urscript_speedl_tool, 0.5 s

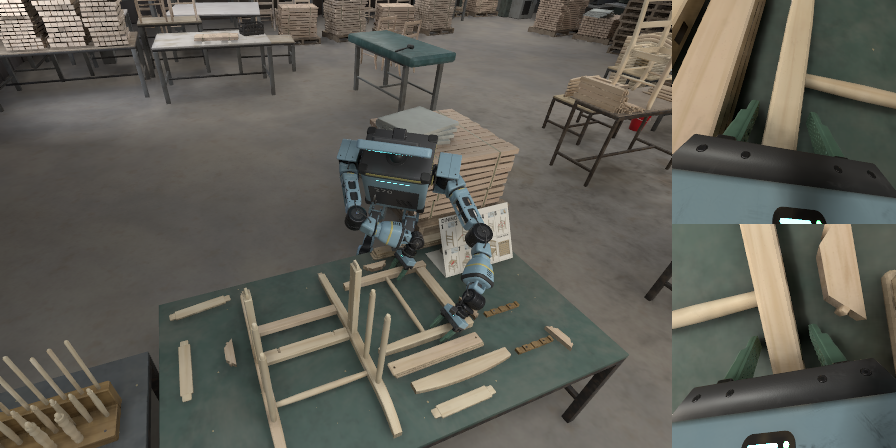R 315 1321 1325, -40 90 -16, -36 1 93, 68. L 450 1320 971, -63 73 -25, -36 1 93, 67. Base. Camera 1917, 1 61 79, 100 -1 0

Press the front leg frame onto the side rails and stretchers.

speedl(in_tool([0.001, 0.000, 0.001, 0.00, 0.02, -0.01]), a=5) # right
rq_move(190) # right
speedl(in_tool([0.001, 0.000, 0.001, 0.01, -0.01, 0.00]), a=5) # left
rq_move(190) # left
set_base([0.000, 0.000, 0.000])
